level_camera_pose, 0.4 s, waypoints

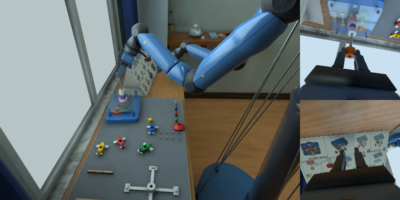R 39 534 1173, -75 66 2, -3 0 -100, 30. L -162 397 842, -50 87 4, -9 0 -100, 30. Base. Camera 1502, -2 55 83, 100 4 0
R510633543425566502497500400030 L460599461450587504491500400030 B500500500

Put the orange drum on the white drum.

R509633543425566502498501400030 L459603460451587505490500400000 B500500499
